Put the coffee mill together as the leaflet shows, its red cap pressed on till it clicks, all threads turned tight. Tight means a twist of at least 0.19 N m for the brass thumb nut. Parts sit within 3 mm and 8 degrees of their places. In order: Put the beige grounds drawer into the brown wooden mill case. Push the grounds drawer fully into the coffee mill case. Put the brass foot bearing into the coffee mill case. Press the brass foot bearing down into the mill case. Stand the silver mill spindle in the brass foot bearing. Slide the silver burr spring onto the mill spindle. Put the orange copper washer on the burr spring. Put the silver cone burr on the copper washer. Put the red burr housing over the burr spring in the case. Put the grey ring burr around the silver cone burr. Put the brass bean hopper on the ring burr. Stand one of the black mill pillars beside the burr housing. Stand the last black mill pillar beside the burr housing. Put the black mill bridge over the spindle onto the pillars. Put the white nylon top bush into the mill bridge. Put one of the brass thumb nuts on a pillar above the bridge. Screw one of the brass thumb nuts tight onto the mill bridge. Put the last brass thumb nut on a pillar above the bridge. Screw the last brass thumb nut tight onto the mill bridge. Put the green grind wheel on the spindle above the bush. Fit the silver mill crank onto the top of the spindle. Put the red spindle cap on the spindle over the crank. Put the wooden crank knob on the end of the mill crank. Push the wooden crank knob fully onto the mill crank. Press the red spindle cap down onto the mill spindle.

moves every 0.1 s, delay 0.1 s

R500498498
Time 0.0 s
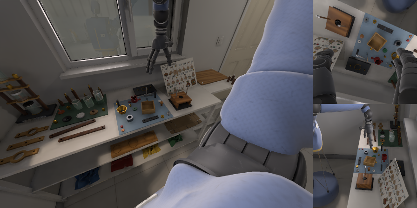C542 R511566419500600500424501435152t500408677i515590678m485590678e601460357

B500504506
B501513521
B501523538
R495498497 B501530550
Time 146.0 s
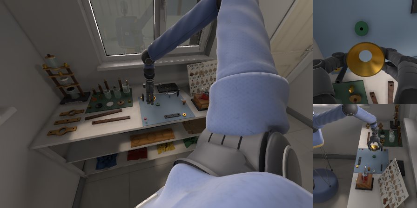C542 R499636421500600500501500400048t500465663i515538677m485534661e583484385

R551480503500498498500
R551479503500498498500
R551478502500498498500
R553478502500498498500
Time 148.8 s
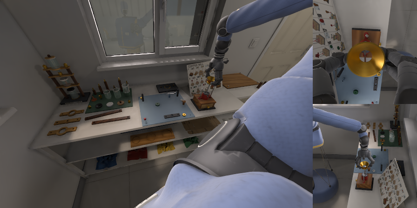C542 R610600429507600502516501401048t500466663i515538677m485534661e638470331

R499499498
hold
hold
hold
R499508498
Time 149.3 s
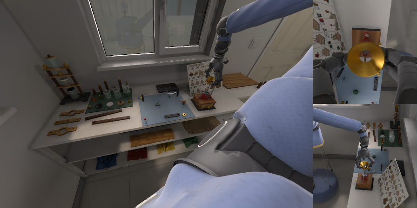C542 R610600429507600502516501401048t500466663i515538677m485534661e638470331

R499520498500500499500
R499528498
R499531498500500499500
R498530497500500498500
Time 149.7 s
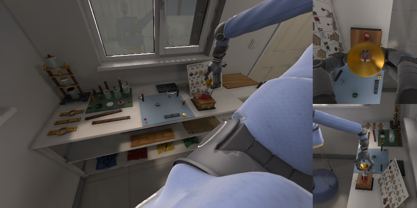C542 R609610428508600501516500401048t500466663i515538677m485534661e640475336

R498526497
R499518497
R500511497
R500503498
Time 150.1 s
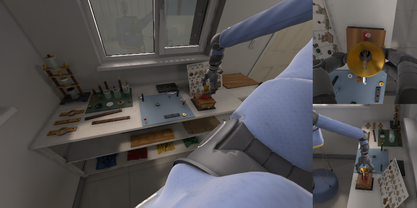C542 R609621428510600501517499401048t500466663i515538677m485534661e640480340

hold
hold
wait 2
R500499499
R500500499
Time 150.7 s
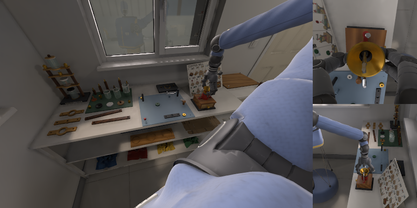C542 R609621428510600501517500401048t500466663i515538677m485534661e641480340

R500502499
R500503499
R499503499
R499503498
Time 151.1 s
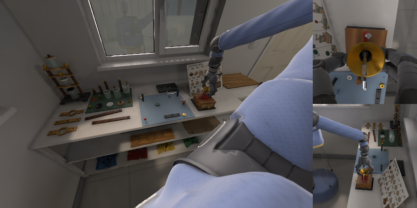C542 R609623428510600501516499401048t500466663i515538677m485534661e641481341

R500503498
hold
R500499499
Rt500505498
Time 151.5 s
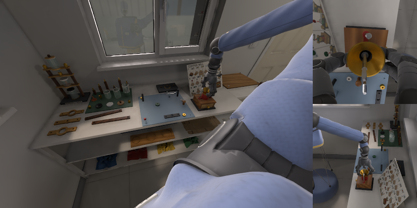C542 R609625428510600501517500401048t500466663i515538677m485534660e641482341

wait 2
Rt500502499m500497499
Rt500500501m500499500
Rt500499503i500502501m500501503
Rt500499504i500503501m500503505
Rt500498506i500504501m500504507
Rt500493511i500510501m500512515
Rt500482510i500517501m500515512
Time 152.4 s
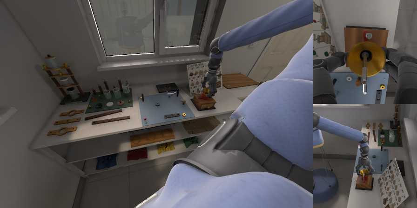C542 R609625428510600501517500401059t500461671i515543678m485542671e641482341

Rt500485505i500514500m500513507
Ri500507499
Rt500496499i500500499
hold
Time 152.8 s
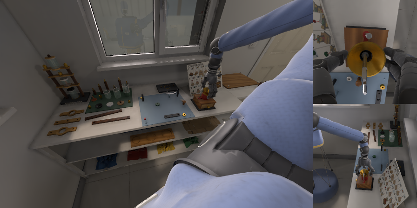C542 R609625428510600501517500401087t500445676i515555678m485554678e641482341

Rt500498500
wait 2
R499494498
R499485498
R500472499
R500460499
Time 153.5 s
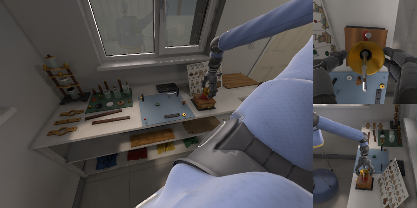C542 R609621428510600501517500401088t500444676i515555678m485554678e640479339

R500455499500500499500
R499457498
R499465499
R500476499
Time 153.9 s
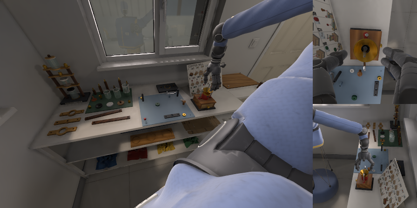C542 R609603428511599502517500401088t500444676i515554678m485554678e637470333

R500486499
R501493499
hold
hold
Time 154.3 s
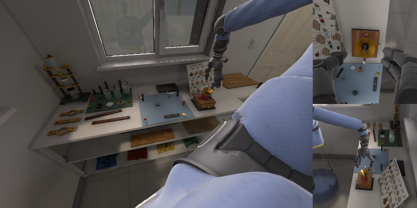C542 R609598428510599501516500401088t500444676i515554678m485554678e636468332

hold
hold
R499486499t500504500i500496500m500495500
R498473500t500512494i500488494m500488494
R494461502500500501500t500512493i500488493m500488493
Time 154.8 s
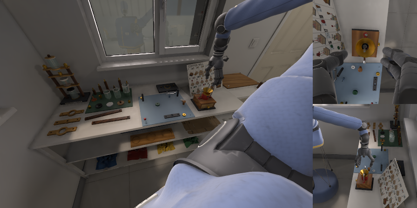C542 R608593428510599501516500401077t500449675i515549676m485549676e635466330

R487458505t500511489i500487486m500487486
R476465512500500501500t500513487i500488487m500488487
R465479518500500502500i500489491m500489491
R460495521t500506494i500490496m500490496
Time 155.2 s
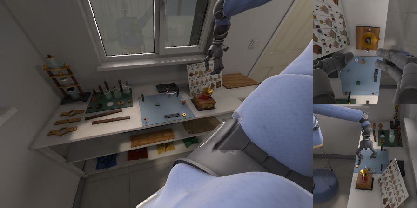C542 R599579434508600501516500401043t500466660i515532661m485532661e628461333

R459507521500500502500t500503498i500494499m500494499
R459513521500500502500t500503500i500495500m500495500
R459514520500500502500t500505501i500495500m500495500e481512534
R459516520500500502500t500507501e480513534
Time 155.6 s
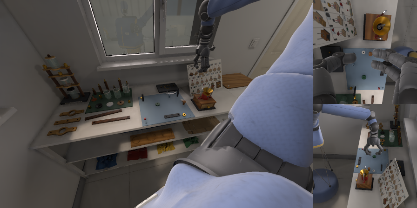C542 R581584443507600500516499401031t500471659i515525660m485524660e619463346

R460518520501500503500t500503499i500499499m500500499e483516533
R464523518t500501500i500499500m500499500e486519532
R467528517501500503500t500500499i500498499m500498499
R472534514t500503499i500496499m500496499
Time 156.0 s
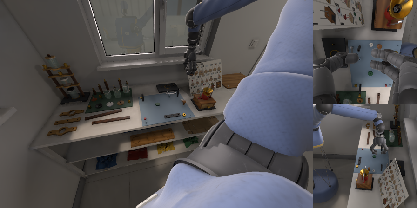C542 R565594452504600500517499401025t500474658i515522660m485522660e612470359

R477540511501500502500t500501500i500499500m500499500
R484543507501500502500t500501501i500501501m500501501
R490545504501500503500
R496545501
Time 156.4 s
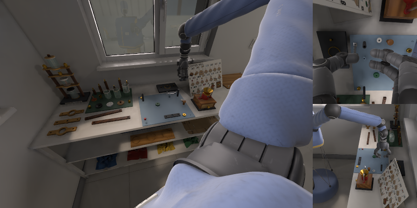C542 R558611456502600500517499401023t500476659i515521660m485521660e609477367

R499541499501500502500
R500531498
R500520498
R500509498
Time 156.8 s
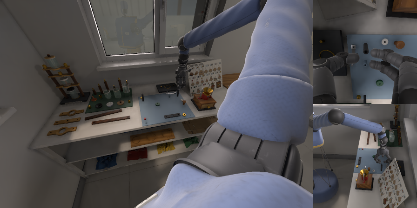C542 R557628456500600500517500401023t500476659i515522660m485522660e610488374

hold
hold
hold
R500498499
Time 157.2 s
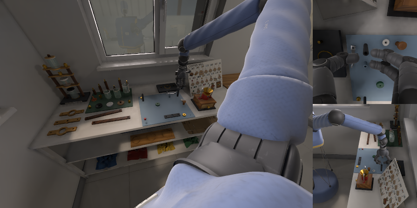C542 R557629456500600500517500401023t500476659i515522660m485522660e611489374

hold
hold
R500497499
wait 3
R500508498
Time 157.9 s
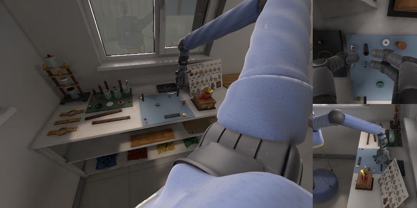C542 R557629457500600500517500401023t500476659i515522660m485522660e611489374

R499517498
R500522498
R500520499
R500514499
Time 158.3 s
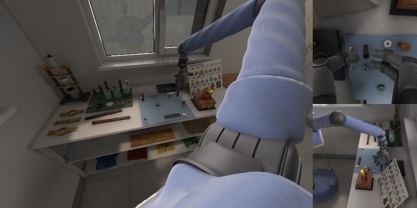C542 R557636456500600500517500401023t500476659i515522660m485522660e610493377

R499507498500500501500
R499502498
hold
hold
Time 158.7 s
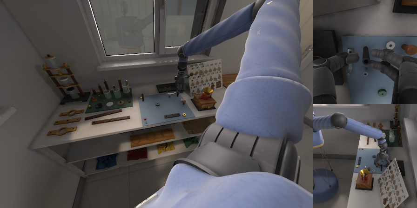C542 R557640456500600500517500401023t500476659i515522660m485522660e610495378

hold
Rt500505500i500495500m500495500
hold
Rt500505500i500495500m500495500
Rt500504500i500495500m500495500
Rt500503500i500495500m500495500
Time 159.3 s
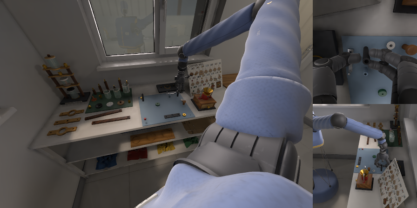C542 R557640456500600500517500401013t500481659i515517660m485517660e610495378

Rt500503500i500495500m500495500
Rt500504500i500495500m500495500
Rt500499500i500495500m500495500
Rt500500499i500498499m500498499
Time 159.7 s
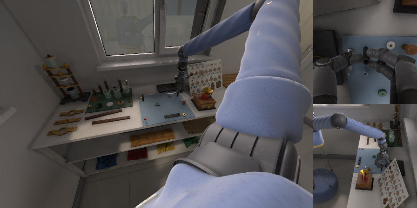C542 R557640456500600500517500401004t500485659i515511661m485512661e610495378

Rt500502498
Rt500505497i500498498m500498498
Rt500506497i500497498m500497498
hold
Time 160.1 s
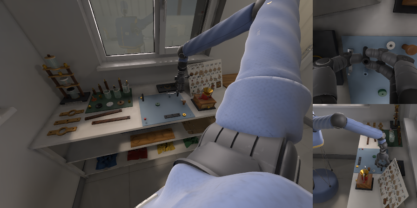C542 R557640456500600500517500401003t500485658i515510660m485511660e610495378

Ri500496498m500496498
hold
hold
R500487499
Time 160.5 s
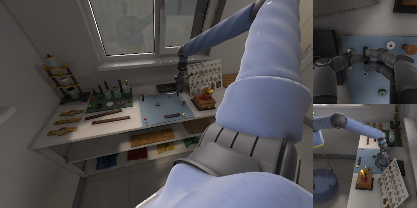C542 R557640456500600500517500401002t500485658i515510660m485510660e610495378

R501474498
R503459495
R508451492
R516451486
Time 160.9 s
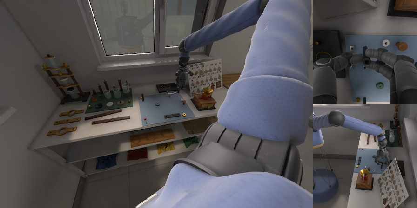C542 R558625455499600501516501401002t500486658i515510660m485510660e614487371

R523456481499500499500
R529463477e511475472
R534467474e513475468
R536469472498500500500e518481467
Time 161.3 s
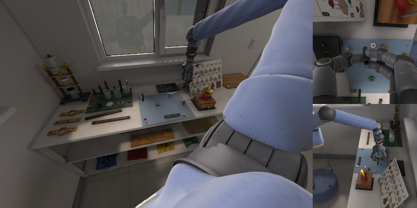C542 R571609446500600500516500401002t500486658i515510660m485510660e621476357

R537469471
R538469471
R537470471
R536473471
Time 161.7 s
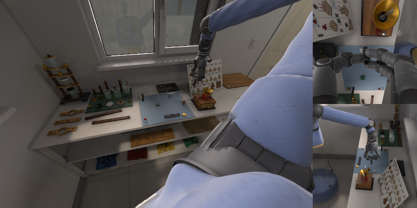C542 R586597434499600499516500401002t500486658i515510660m485510660e630468340

R533478473
R522492482499499499500
R511507491
R503510497
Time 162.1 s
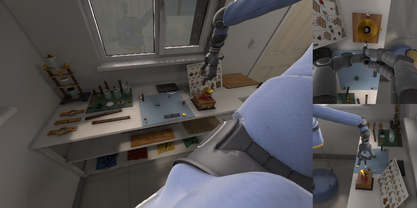C542 R596593427499600499517499401002t500486658i515510660m485510660e634466331

hold
hold
R500497498
R500498498
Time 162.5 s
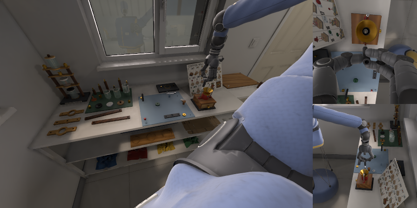C542 R597594426500600498517498401002t500486658i515510660m485510660e634466331

R500500498499500500500
R500502498498500500500
R500503499
R499503498
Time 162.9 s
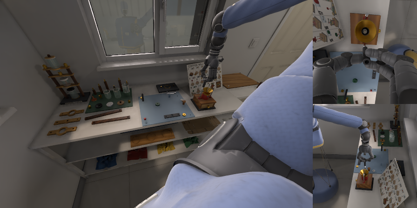C542 R597596426500600496517496402002t500486658i515510660m485510660e634466332

R499503498
R500503498
R500503499
R500502499
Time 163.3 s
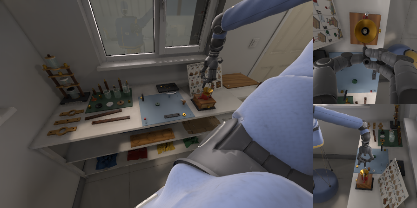C542 R597598426500600496517496402002t500486658i515510660m485510660e634467333

hold
R500499498
hold
hold
R499507498
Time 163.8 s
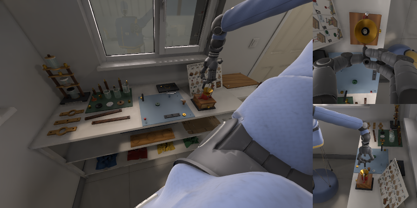C542 R597599426500600496517497402002t500486658i515510660m485510660e635468333

R499516498
R500524499
R500527499
R500526498
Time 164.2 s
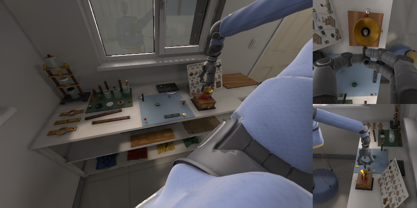C542 R597608426500600496517496402002t500486658i515510660m485510660e637473337

R500521498500500500500
R499514498
R499508498
R500503498
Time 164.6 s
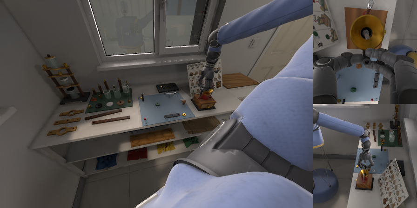C542 R597616426500600496517496402002t500486658i515510660m485510660e638477340

hold
hold
hold
Rt500503499i500498499m500498499
Rt500498500i500504500m500504500
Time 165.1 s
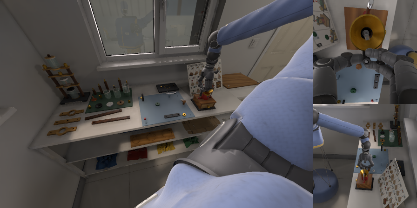C542 R597616426500600496517496402002t500485658i515510659m485510660e638477340

Rt500493501i500510500m500510500
Rt500491501i500512500m500511500
Ri500510500m500509500
Ri500505501
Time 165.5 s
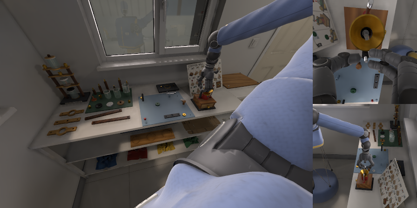C542 R597616426500600496517496402021t500477659i515521659m485521660e638477340

Rt500499500
Rm500500501
hold
Rm500499500
R499492499
R499483499
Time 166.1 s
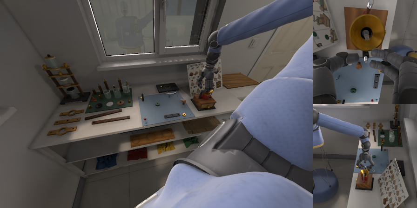C542 R597616426500600496517496402024t500476659i515523660m485522660e638477340

R499470499
R499457498e490479489
R487461499
R467482502
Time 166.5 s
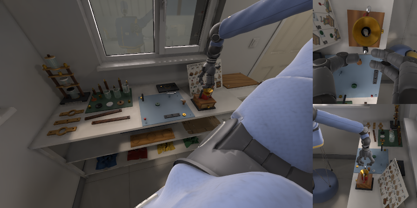C542 R596603426500600496517496401024t500476659i515523660m485522660e634469335

R452502504
R448511505
R449511504
R450509503501501500500
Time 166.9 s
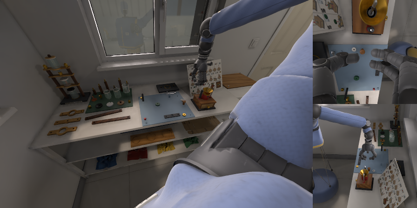C542 R576604428500600496517496402024t500476659i515523660m485522660e628472346

R448509503
R448510503501500501500
R450511504
R449511504501500501500e472507528
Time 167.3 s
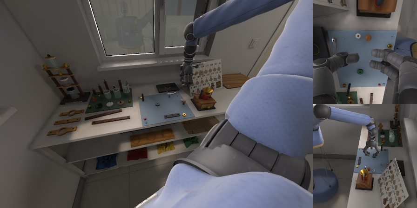C542 R554608430501600497516496401024t500476659i515523660m485522660e618475359

R449510504e468505527
R449509503501500501500e467505526
R449509503
R449510504501500501500
